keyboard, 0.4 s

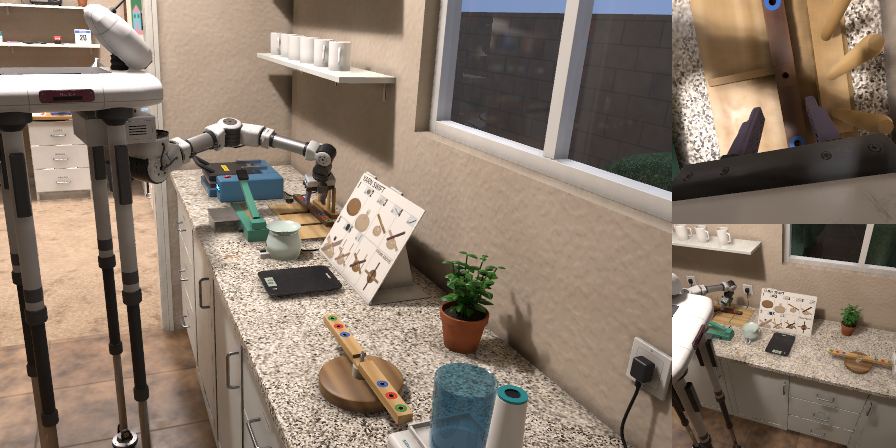R -54 672 2211, -16 91 39, 92 -1 39, 52. Base. Camera 1626, 1 33 95, 100 -4 0

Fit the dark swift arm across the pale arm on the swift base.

> d1 f7 w1
